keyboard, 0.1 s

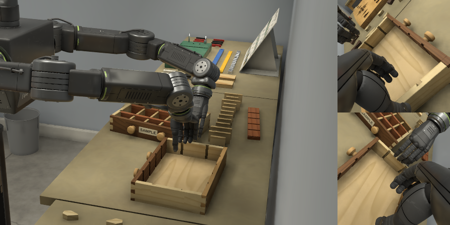R 51 576 1204, -1 100 -6, 29 6 95, 50, tips 13 8 105, 17 70 105, 3 71 105, -10 71 102, -23 73 92. L 96 631 1392, 2 100 -1, 34 0 94, 44, tips 13 -11 104, 18 -68 105, 3 -67 105, -11 -68 102, -23 -70 92. Base. Camera 720, 2 38 93, 100 -4 0

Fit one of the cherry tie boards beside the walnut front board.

-
